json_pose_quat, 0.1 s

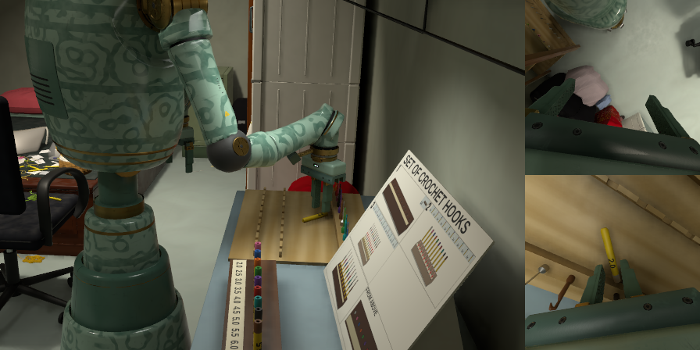R 375 -347 43, 0 1 -100, 1 100 1, 25. L 300 211 20, 0 0 -100, 0 100 0, 110. Base. Camera -597 -1326 566, 59 74 -31, 78 -62 2
{"right": {"position": [0.375, -0.347, 0.043], "rotation": [0.002, 0.003, 1.000, 0.005], "gripper": 0.025}, "left": {"position": [0.300, 0.211, 0.020], "rotation": [0.001, 0.000, -1.000, 0.000], "gripper": 0.110}, "base": [0.000, 0.000, 0.000]}

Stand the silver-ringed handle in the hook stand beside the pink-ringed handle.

{"right": {"position": [0.375, -0.346, 0.026], "gripper": 0.023}}
